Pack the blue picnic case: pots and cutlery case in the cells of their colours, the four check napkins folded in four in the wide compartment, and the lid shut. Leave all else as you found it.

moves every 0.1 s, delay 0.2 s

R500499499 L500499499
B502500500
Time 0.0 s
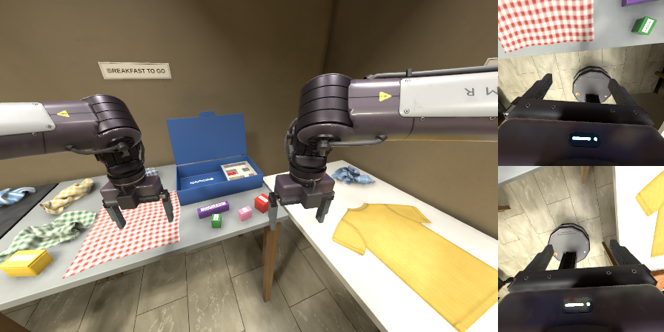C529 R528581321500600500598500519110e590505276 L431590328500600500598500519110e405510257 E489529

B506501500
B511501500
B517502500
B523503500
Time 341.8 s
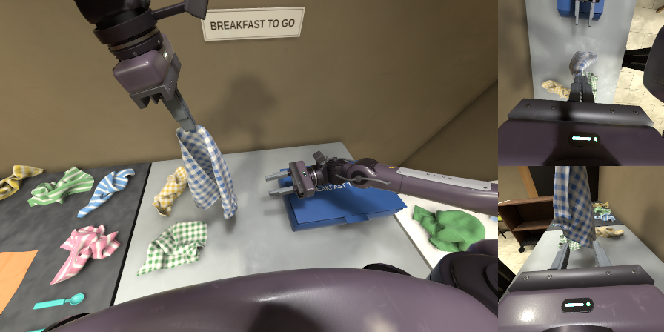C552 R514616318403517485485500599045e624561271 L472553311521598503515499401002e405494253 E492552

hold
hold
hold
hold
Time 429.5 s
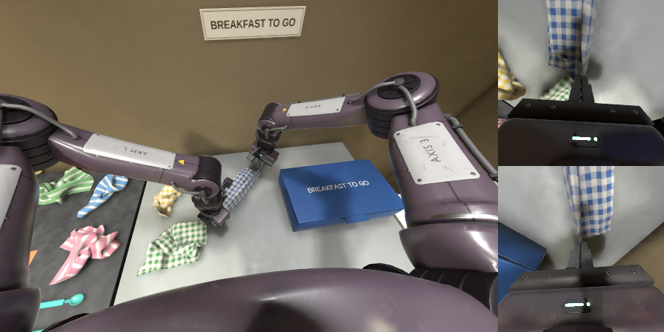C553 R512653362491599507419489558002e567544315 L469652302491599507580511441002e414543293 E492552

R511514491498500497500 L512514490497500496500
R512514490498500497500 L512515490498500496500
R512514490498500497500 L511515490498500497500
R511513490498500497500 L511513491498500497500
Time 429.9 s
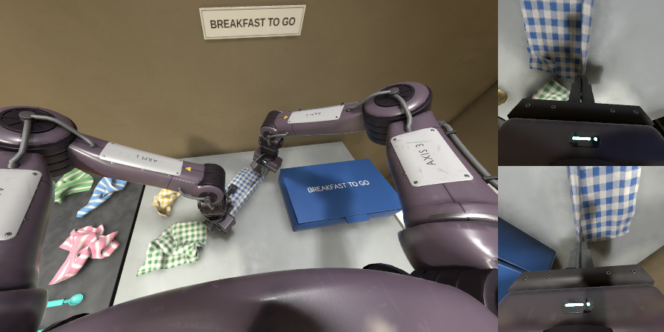C553 R517659359496600503419495559002e568549315 L474659299496600502581505441002e416548294 E492552

R507508494498500498500 L506508494
hold
hold
hold
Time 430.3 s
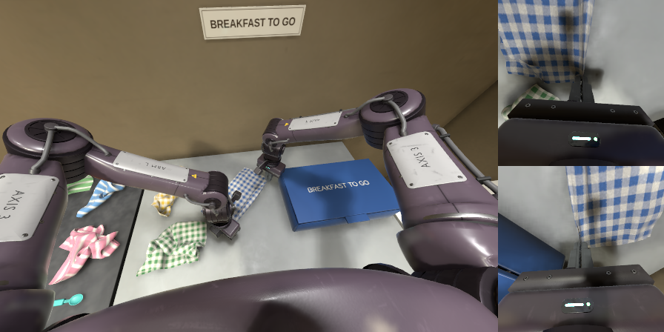C553 R522665355500600500419500559002e569551315 L479664295500600500581500441002e417554294 E492552

L500499499
hold
hold
R499499499
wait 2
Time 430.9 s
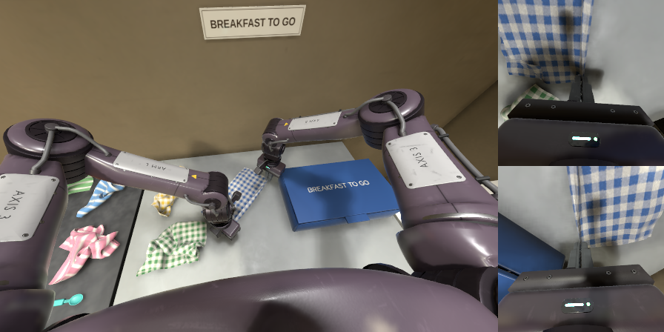C553 R522665355500600500419500559002e568551315 L479664295500600500581500441002e417554294 E492552

R500499499
R500499499500500500514 L500500499500500500514
hold
hold
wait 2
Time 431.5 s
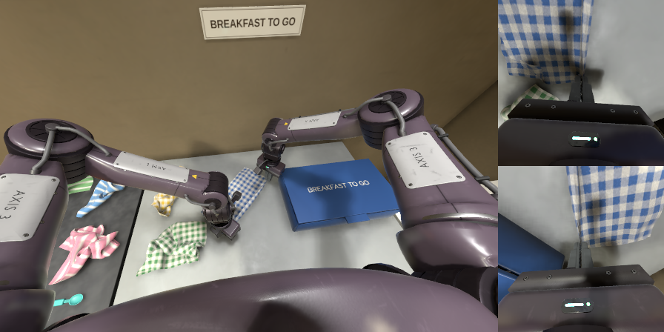C553 R522665355500600500419500559005e568551315 L479665295500600500581500441007e418554295 E492552

hold
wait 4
R505499494 L505499495
R511499489501500499500 L510499492
R513497487 L512498490
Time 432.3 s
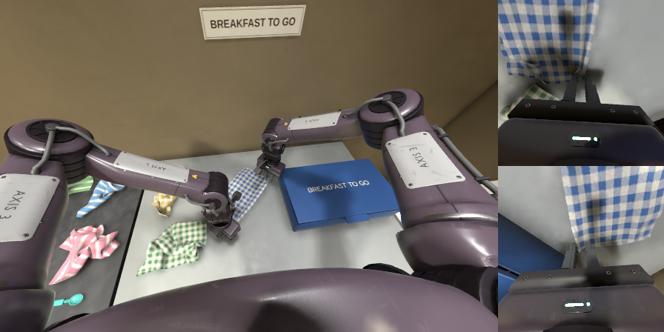C553 R522665355500600500419500559016e568551315 L479665295500600500581500441016e418554294 E492552

R513496488 L512496489
R510493491 L509492492
R506489494 L506489495
R505486496 L501488498e500490501
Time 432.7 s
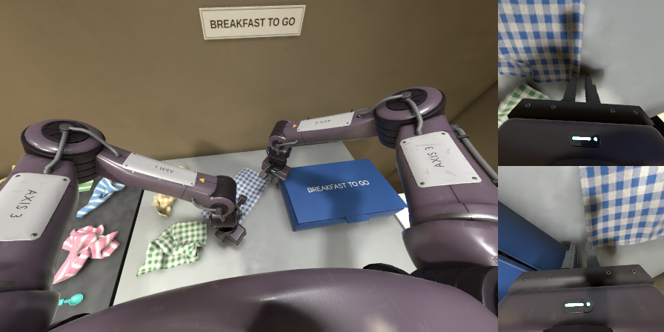C553 R527663351500600501419500559015e575550314 L484663291500600500581500441016e421555296 E492552

R506484496499501500500 L498488500
R507482494500505500500 L495489504
R507481491500510499500 L491491508
R508481489500512499500 L488492510
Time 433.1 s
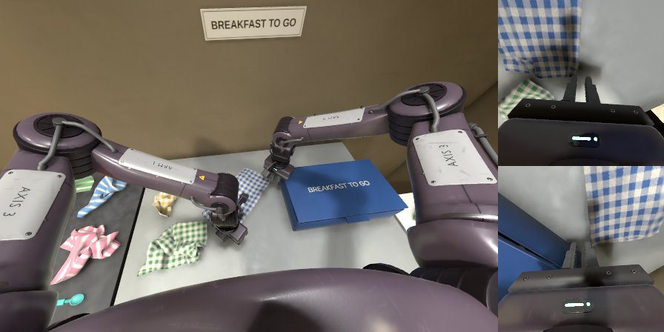C553 R529658349500600500420500560015e579547312 L485659291500600500581500441016e422552296 E492552

R508480489500512500500 L486493512
R509480488500511500500 L485493512
R509480488500511499500 L485493512
R507480488499512500500 L485493513
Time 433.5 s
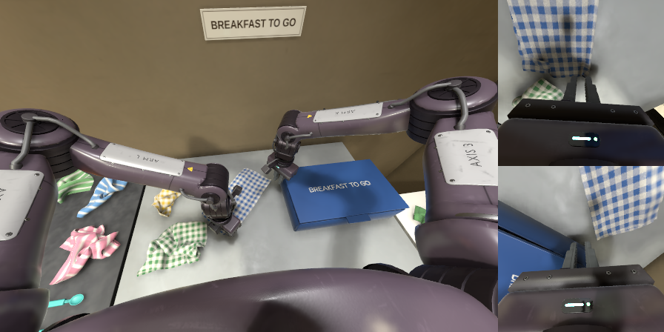C553 R531650345500600501431500573016e585543310 L479656296500600500581500441016e417549294 E492552

R507479488499512500500 L485493513
R507479488500511499500e507490494 L485493512
R507480488500511499500 L485493512e490492494
R506481488499511499500 L485494512e490492494
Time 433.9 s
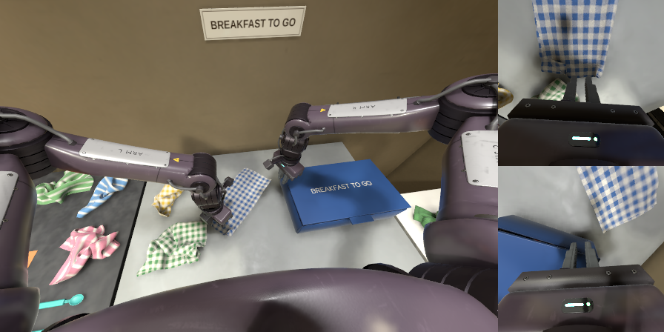C553 R533642340499600501445499583016e591540306 L472653302500600500581500441016e410546291 E492552

R504481489499511499500 L485494513e490494494
R504481490500512500500 L484494513e490495494
R504483490500511500500 L485493512e493495495
R503489493500506500500 L491496506e496496497
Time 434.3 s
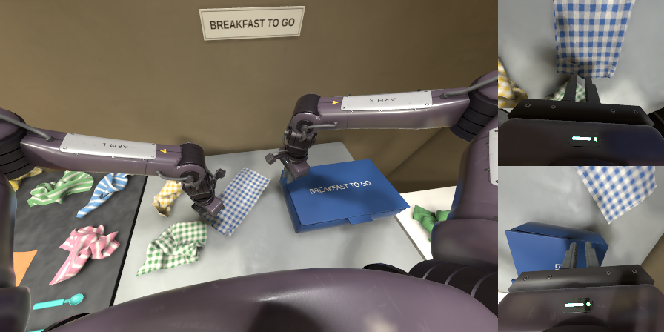C553 R536633336500600500460500592016e595536303 L465650309500600500581500441016e405543288 E492552

L498498501
hold
R499500499
R501499498500500500518
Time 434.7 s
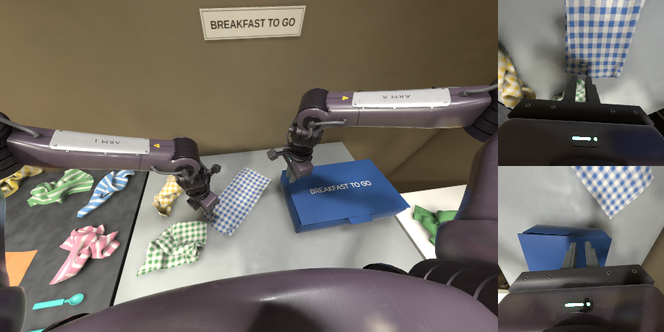C553 R537630334500600501468499595016e598535301 L462648311500600500581500441016e403541287 E492552

R511497495502501500500
R522494492504502501500
R527493490505503501500
R528493489505503501500
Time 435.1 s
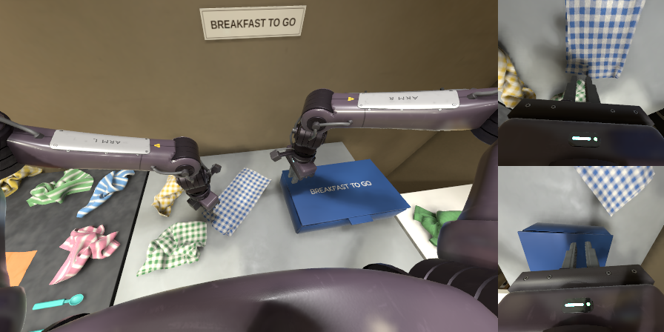C553 R541629332500600502469498595016e601535299 L462648311500600500581500441016e404541286 E492552

R528493490505502501500
R527494491505502501500 L499500499
R526494491504502501500
R526493491504502501500
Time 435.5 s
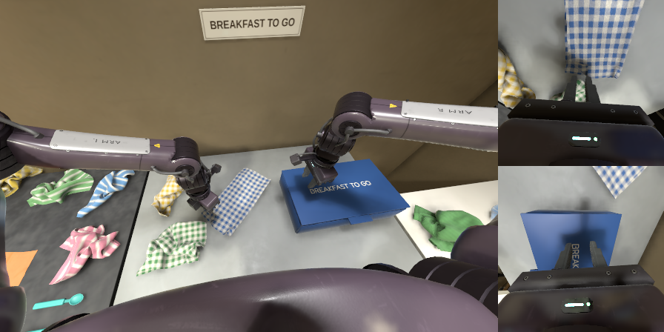C553 R553626329498599510472489596034e614538287 L462648311500600500581500441016e403541287 E492552

R526493491505503501500
R526493490505503501500
R526493490505502501500
R527493490505502501500
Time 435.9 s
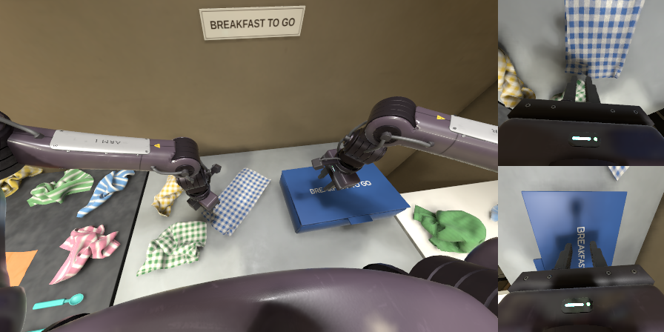C553 R565624325496598518477482596034e624544271 L462648311500600500581500441016e403541287 E492552

R526493490504503501500
R526493491504503501500
R526493491505502500500e502513465
R526493490505502500500e500508464
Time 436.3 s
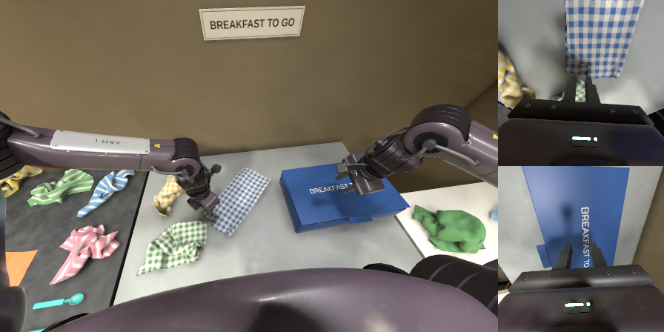C552 R577621322495597525481475595034e629554253 L462648312500600500581500441016e403541287 E492552

R525495489505503501500e497508464
R522498488505503501500e496506462
R515505486508501502500e491506453
R509511483511500502500e484507443
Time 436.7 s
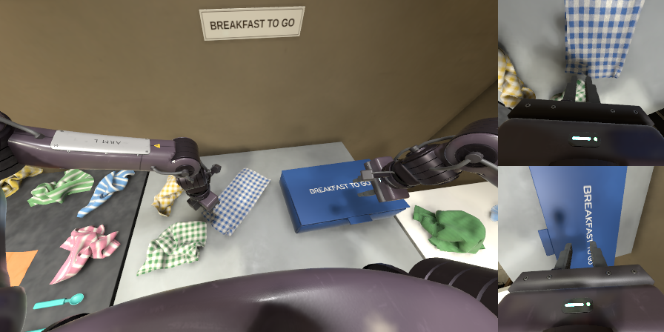C552 R589619318495594532485467593034e630561235 L462649312500600500581500441016e403541287 E492552

R505513480513500501500
R503515479513499501500
R501517479513499502500
R501517480512499503500e465484451
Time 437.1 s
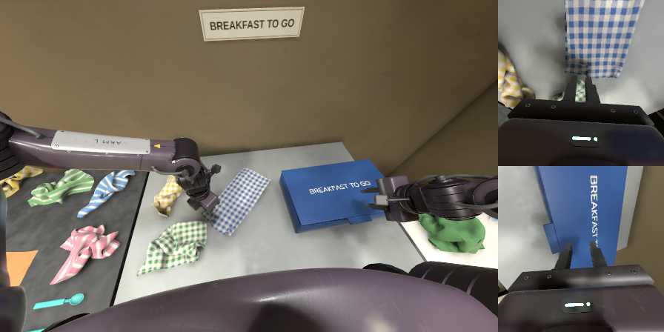C552 R593624310492588547486452587034e622564210 L462649312500600500581500441016e403541287 E492552

R502514483510500502500e482450471
R502510486508500501500e496437491
R502509488508499501500e500448502
R502511486510499501500e499462505
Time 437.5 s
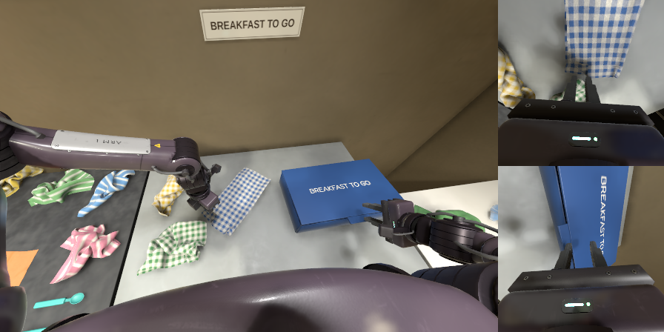C552 R595631303489579561487438578034e609556190 L462649312500600500581500441016e403541288 E492552

R502513482512500502500e498476504
R502510484509500501500e498489500
R501503492505500500500e499499500
R500500499
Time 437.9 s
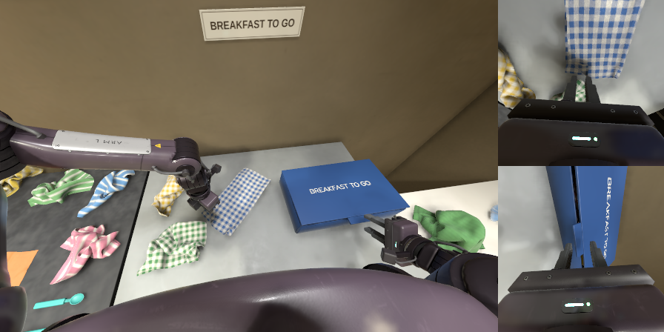C552 R596637296487569571488428568034e608538190 L462649312500600500581500441016e403541287 E492552

hold
hold
hold
hold
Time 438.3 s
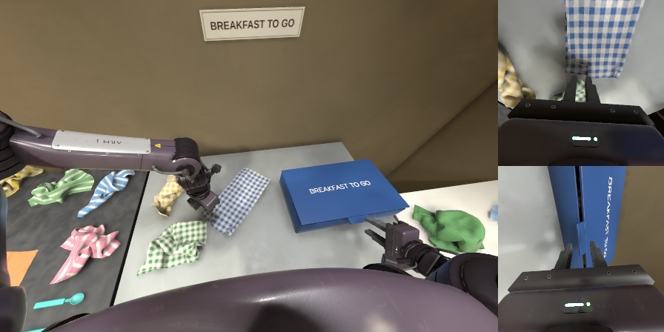C552 R596638295487567573488426566034e608538190 L462649312500600500581500441016e403541287 E492552

R499500501
R499502503e506503505
R499503503e508501508
R498503503e508501508
R498503503e507503507
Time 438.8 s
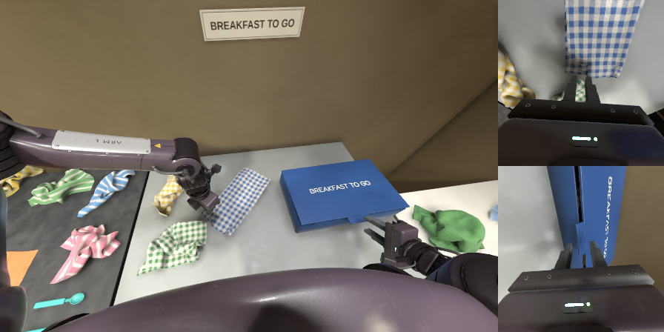C552 R596638296487567573488426566034e609538191 L462649312500600500581500441016e403541288 E492552

R499503503e507503507
R499502503e507501507
R498502503e506503507
R499503503e506503506
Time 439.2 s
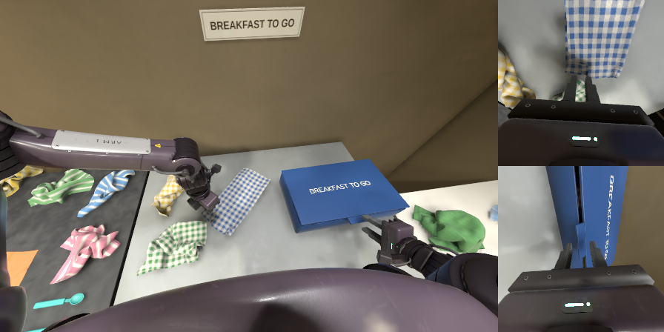C552 R596640298487567573488426566034e612539194 L462649312500600500581500441016e403541287 E492552

R499503503500501499500e507503509
R499503503e507502508
R498503503500500500500e506503507
R499502503e506502508
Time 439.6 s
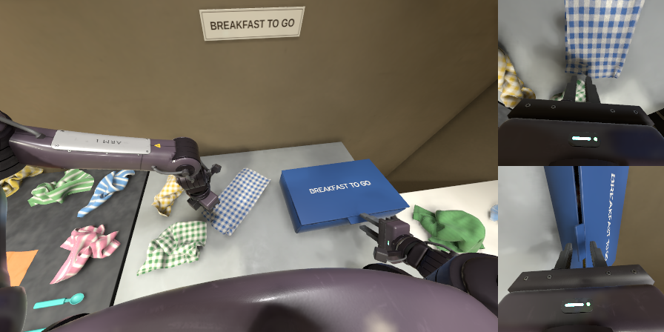C552 R596641300487567573488426566034e615540198 L462649312500600500581500441016e403541287 E492552

R499502503e507500509
R498502503e507501510
R499500503e505500508
R499497502499500500500e503497506
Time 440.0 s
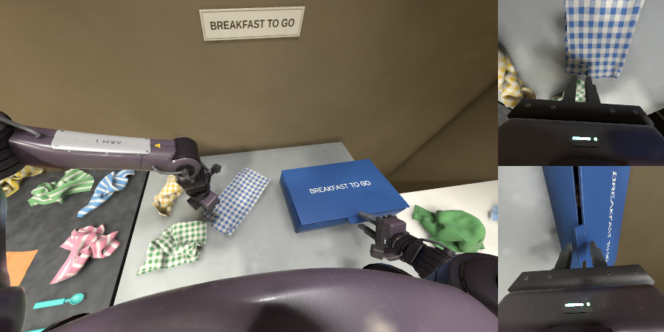C552 R595643302487567573488426566034e617540201 L462649312500600500581500441016e403541287 E492552

R499495501e503493506
R499494501e502494506
R499494500499500499500e501494505
R498494500e501494503
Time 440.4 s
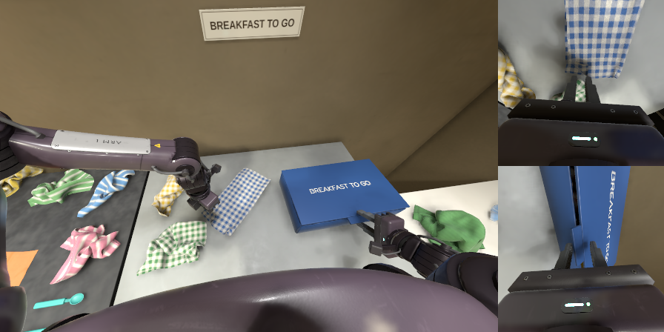C552 R595642303487568572488427567034e619539204 L462649312500600500581500441016e403541287 E492552

R498493501e501494503
R498493501500500500500e500495503
R499493501499500500500e500494502
R498494501e500496502
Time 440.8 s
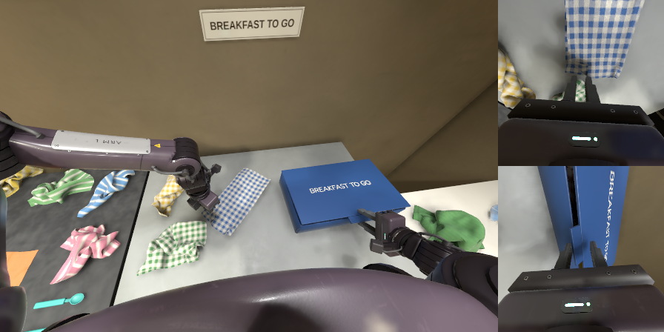C552 R595640304488569571488428568035e619536205 L462649312500600500581500441016e403541287 E492552

R498495501e501497503
hold
R499498501
hold
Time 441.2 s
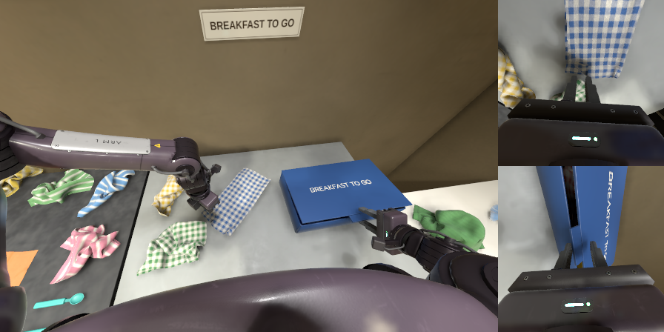C552 R595638304488570570488429569035e618533206 L462649312500600500581500441016e403541288 E492552

hold
R499494502500500500500
R498488505499499500500
R498485506498499500500
R498484507498500499500
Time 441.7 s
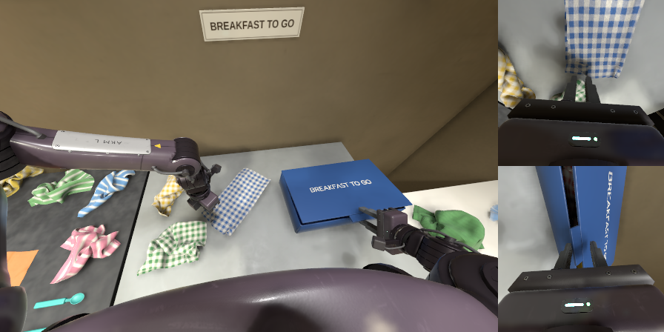C552 R595638304488571570488429570035e618533206 L462649312500600500581500441016e403541288 E492552

R498485507498500499500
R498484506498499500500
R498484506498499500500
R499484506498500499500
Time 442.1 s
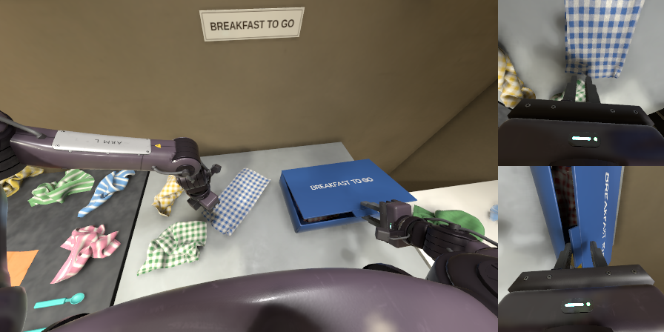C552 R594631306488574567487432573035e617529205 L462649312500600500581500441016e403541288 E492552

R498484506497500499500
R498484507497500499500e500501501
R498484507497500499500e502515495
R498484507497500500500e504525493
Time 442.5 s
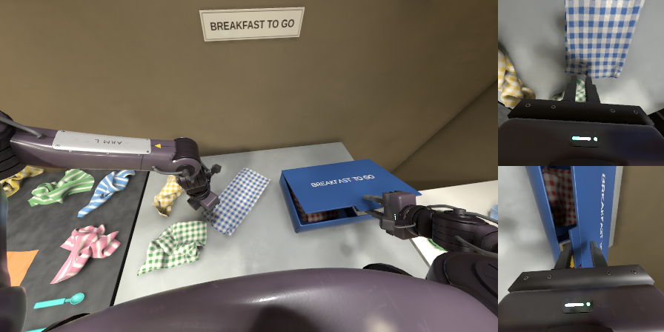C552 R594625309489577563486436576035e615526205 L462649312500600500581500441016e403541288 E492552

R498484507496500500500e507519501
R499484508496500499500e509508509
R498484509497500499500
R498485509497500499500
